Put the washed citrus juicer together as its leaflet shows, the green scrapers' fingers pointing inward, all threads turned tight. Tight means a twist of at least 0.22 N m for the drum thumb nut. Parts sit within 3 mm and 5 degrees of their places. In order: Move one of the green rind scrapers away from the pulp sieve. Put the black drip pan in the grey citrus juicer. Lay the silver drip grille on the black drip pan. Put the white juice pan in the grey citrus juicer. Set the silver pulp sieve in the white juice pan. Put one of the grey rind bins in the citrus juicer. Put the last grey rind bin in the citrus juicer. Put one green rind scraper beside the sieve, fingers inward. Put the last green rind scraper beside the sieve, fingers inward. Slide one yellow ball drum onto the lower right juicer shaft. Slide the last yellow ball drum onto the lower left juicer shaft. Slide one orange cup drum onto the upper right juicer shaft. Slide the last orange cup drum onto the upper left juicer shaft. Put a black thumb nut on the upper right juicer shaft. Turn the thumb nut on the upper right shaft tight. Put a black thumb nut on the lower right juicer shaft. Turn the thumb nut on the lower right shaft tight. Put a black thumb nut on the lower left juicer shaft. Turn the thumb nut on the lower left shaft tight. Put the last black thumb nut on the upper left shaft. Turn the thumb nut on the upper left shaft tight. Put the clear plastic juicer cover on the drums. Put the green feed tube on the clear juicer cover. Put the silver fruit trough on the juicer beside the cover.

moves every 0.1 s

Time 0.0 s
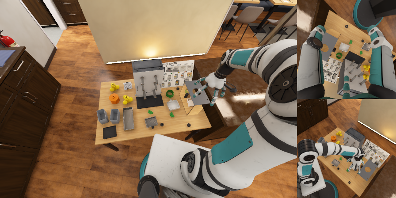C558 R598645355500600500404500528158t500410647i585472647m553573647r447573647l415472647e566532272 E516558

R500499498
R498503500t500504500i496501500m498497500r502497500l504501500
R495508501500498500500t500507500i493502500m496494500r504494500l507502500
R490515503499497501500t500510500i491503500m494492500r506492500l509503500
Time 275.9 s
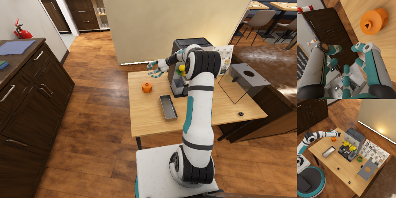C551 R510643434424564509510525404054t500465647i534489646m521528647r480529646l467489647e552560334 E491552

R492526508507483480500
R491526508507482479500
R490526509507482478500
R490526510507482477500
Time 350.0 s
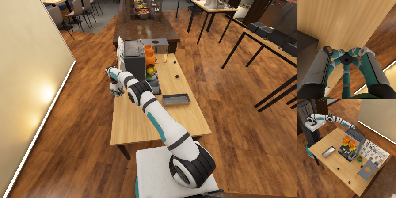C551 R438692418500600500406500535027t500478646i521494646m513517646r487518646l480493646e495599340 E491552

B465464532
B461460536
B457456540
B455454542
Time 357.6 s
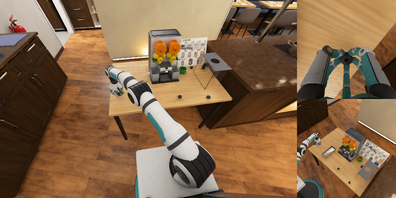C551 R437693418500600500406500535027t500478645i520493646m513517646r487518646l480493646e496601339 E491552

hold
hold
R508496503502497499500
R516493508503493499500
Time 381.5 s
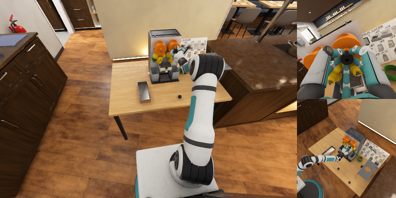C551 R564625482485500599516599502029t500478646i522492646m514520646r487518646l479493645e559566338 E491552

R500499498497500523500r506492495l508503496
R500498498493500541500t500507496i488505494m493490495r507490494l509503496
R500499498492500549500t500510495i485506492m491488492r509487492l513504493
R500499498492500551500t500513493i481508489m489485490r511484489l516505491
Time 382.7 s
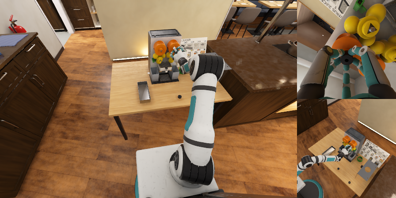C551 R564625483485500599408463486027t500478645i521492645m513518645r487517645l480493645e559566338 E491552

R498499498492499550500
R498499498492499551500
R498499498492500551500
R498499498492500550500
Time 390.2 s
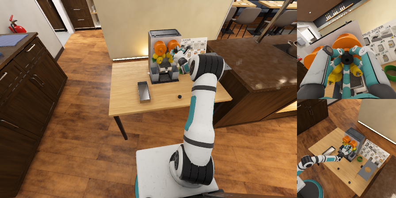C551 R564625482484500599516599503032t500477646i523492647m515521647r486519646l478493646e559566338 E491552

Ri488504494m493489494r506492495l509503495
R500499499499500505500i488504494m493489494r506492495l508503496
R500498498496500523500t500509495i484506491m491486492r509489493l512504494
R500498498494500542500t500512493i480508488m488483489r511486490l516505491
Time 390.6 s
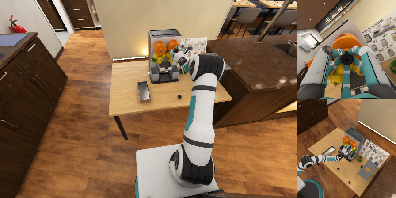C551 R564625483484500599492600498029t500478645i522492646m514519646r488517645l480494644e559566338 E491552

R500499499493500549500t500511495i483507490m489485491r509487492l514503493
R499499498492500550500t500512494i480509488m488482489r510485490l517503491
R499499498492500551500t500515492i477510485m486480486r512483487l520504488
R499499498492500551500t500516491i476510484m486480485r513482487l521505487
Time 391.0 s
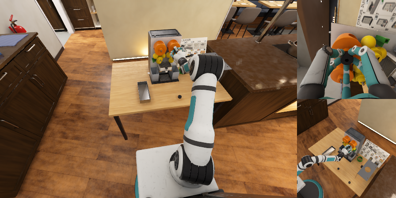C551 R564625483485500599424564488027t500478645i521492646m513518645r488516644l481494644e559566338 E491552

R499499498492500550500i477510485m486480486r512483488l520505488
R499499498492499550500r512484488
R499499498492499550500
R499499498492500550500
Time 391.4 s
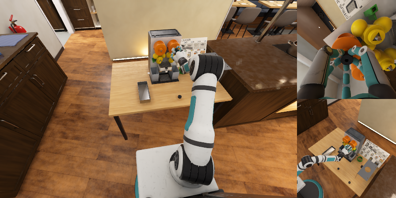C551 R564625483484500599402492485027t500478645i521491646m513518645r488516644l480494644e559566338 E491552

R499500498492500550500
R498500498492499550500
R498499498492499551500i477511485l521504487
R498499498492500551500
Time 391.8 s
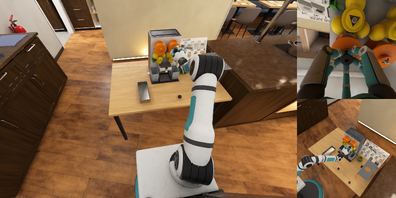C551 R564625483485500599436423490027t500478645i521492646m513518645r487516644l480494644e559566338 E491552

R498499498492500550500
R498499498492499550500
R498499498492499550500
R498499498493500550500
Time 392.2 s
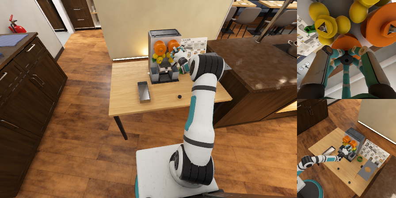C551 R564625483484500599508400502027t500478645i521492646m512518645r487516645l480493644e559566338 E491552

R497499498493500550500
R497498498492499550500
R498498498492499550500i478511485m489479486r514483487l522504486
R498498498492500550500
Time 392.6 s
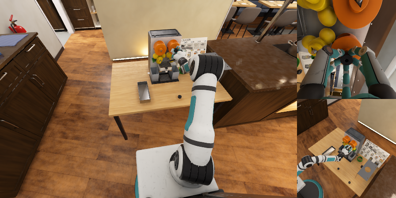C551 R564625483484500599575435512027t500478645i521492645m512519645r487516645l480494644e559566338 E491552

R498498498493500551500
R498498498493500551500
R498497498492500550500
R498497498492500550500t500516491i477511484m488478485l523504486
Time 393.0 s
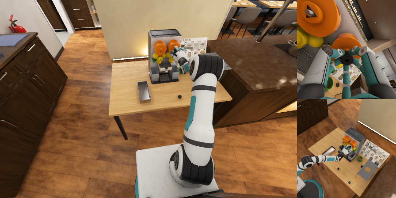C551 R564625483485501599599508515027t500478645i521493645m512519645r487517645l480494644e559566338 E491552

R498497498493500550500
R498497498493500550500
R499497498493500550500
R499498498493499546500
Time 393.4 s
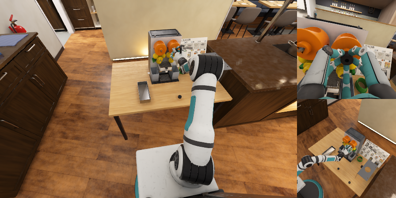C551 R564625483485500599565575510027t500478645i521493646m513519645r487517645l481494644e559566338 E491552

R499498498496499527500
R499498498499500508500
hold
Ri476511484m488477485r513482487
Rt500511494i482508490m491483490r510487491l516503491
Rt500503499i495502498m497495498r503496498l505501498
Rt500499500i501500500m500501500r500501500l499500500
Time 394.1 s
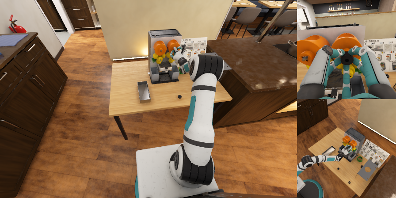C551 R564625483484500599553584508029t500478645i522492646m513520646r487517645l480494644e559566339 E491552

hold
Rt500499499m500500499r500500499
Ri500500499m500500499r499500499l500499499
Rt500497500i502499500m501501500r498502500l498498500
Rm501501500l497498500
Rt500499500m501501499r499501500l498499500
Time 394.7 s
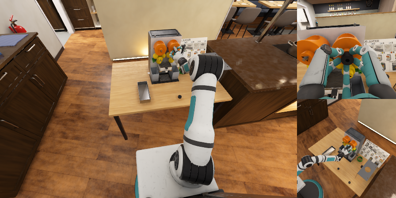C551 R563625483484500599553584509036t500474645i525492646m515522646r485520645l478492644e559566339 E491552

Ri501500500
R501499499501500495500
R501499499504500477500
R500499499507500459500t500499501i501499500m501500501r499501501l499500501
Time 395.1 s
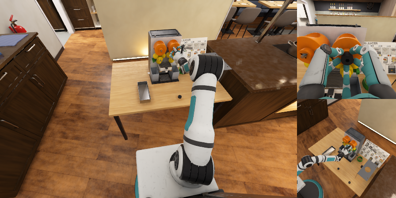C551 R564625483484500599566575511036t500475645i526492646m515523645r485520645l477492644e559566339 E491552

R500499499508500451500t500497501i502499500m501501501r498502501l497499501
R500499499508500450500m501501501l497499502
R500498499508500450500t500497501m501501501r499502501l497499502
R500498499508500450500r499502501
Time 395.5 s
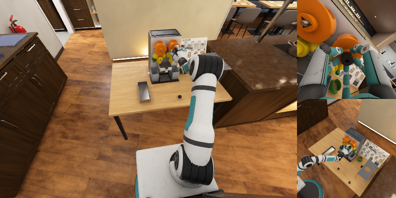C551 R563625483484500599597517516040t500472646i527491646m516523646r483522646l474491645e559566339 E491552

R500499499508500450500i501500501l498500501
R501499499508500450500i501500500m501500500
R501499498508500450500l499500500
R500499498508500450500r500501500
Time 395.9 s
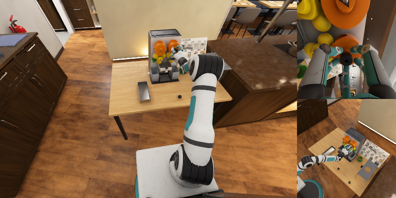C551 R564625483484500599574434512042t500471646i528491646m517524647r483523647l472491647e559566339 E491552

R500499499508500450500
R500498499508500450500
R500498499508500450500
R500499499509500450500
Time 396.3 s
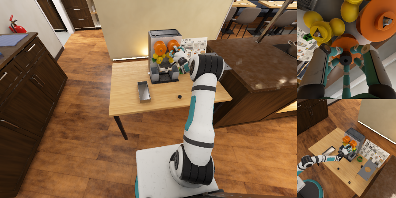C551 R563625483484500599507400501043t500471646i528491646m518524647r483524647l472491647e559566339 E491552

R500499499509500450500
R501499499508500450500t500499500
R501498499508501450500
R500499499507501455500
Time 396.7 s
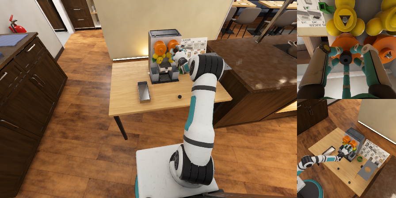C551 R564625483484500599443418491043t500470646i528491646m518524647r483524647l472491647e559566339 E491552

R499499499504500474500
R500499499501500492500
R501499499500500499500
hold
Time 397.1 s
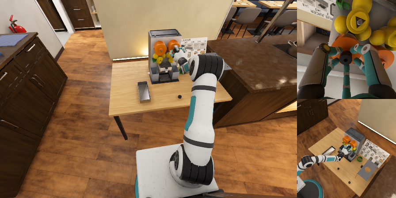C551 R564625483484500599419442487044t500470646i528491646m518524647r483524647l472491647e559566339 E491552

Rt500501500i499501500m499499500r501498500l502500500
Rt500505500i496502500m497496500r503495500l505502500
Rt500508500i492503500m495493500r505493500l508503500
Rt500510500i490503500m493491500r506491500l510503500
Rt500505500i493502500m497496500r503496500l502501500
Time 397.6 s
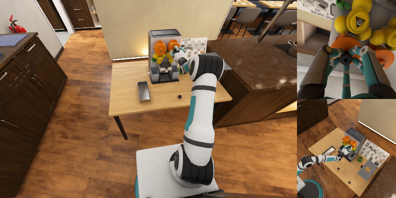C551 R564625483484500599420442487030t500476647i523493647m514518647r487518647l477493648e559566339 E491552

Rt500498500i500499500m498498500r500499500l500499499
Rt500510494i486504492m491488492r509487491l516505491
Rt500519489i475508484m485479484r516478483l528508483
R500499499500500504500
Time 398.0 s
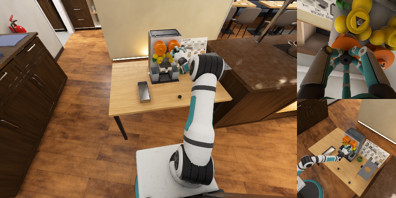C551 R564625483484500599420442487027t500477646i521493646m512516646r488517646l478494647e559566339 E491552

R500499498497500521500
R500499498494500539500t500519489i475508484m486480484r515479484l528507483
R500499498493500546500t500522488i472509481m484477482r517476481l531507481
R499499498493500546500t500524486i469510478m482475479r518474478l533508478
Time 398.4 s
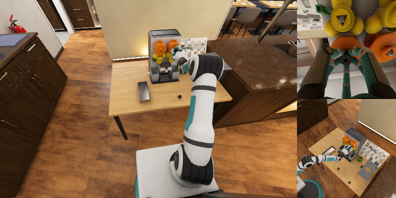C551 R564625483485500599457410493026t500477646i521493646m512516646r488517646l478494646e559566339 E491552

R499499498493499546500t500525485i468510477m481474477r519473477l535508476
R499500498493499547500
R499500498492500547500
R499500498492500546500
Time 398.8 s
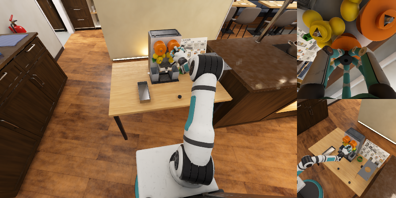C551 R564625483485500599526404504026t500478646i520494646m511516646r488517646l478494646e559566339 E491552

R499500498493500546500
R499500498493499547500
R498500498493499547500
R498500498493500546500
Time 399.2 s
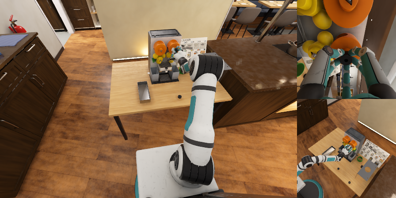C551 R564625483484500599583445513026t500478646i520494646m511516646r488517646l478495646e559567339 E491552

R498499498493500546500m482473477r518472476l535506476
R498499498493499542500
R497499498496499525500
R497499497499500509500m480474477r516471477l535504477
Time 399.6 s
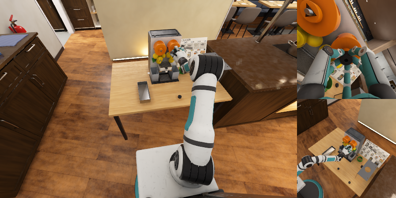C551 R564625483484500599599499516026t500478646i521493646m514515646r490518646l479496646e559567339 E491552

hold
Ri468511477m478475477r514470478l535503477
R497498498500500503500
R497498498498500515500
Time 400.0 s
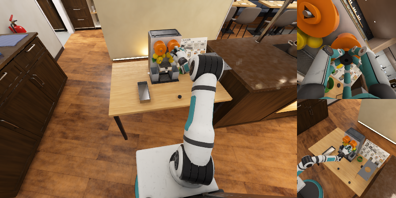C551 R564625483485500599599502515026t500478646i521493646m514515646r491518646l479495646e559567339 E491552

R497498498496499523500i468512477m477476477r513469478l535503477
R497498498498499516500
hold
R497498498500500502500
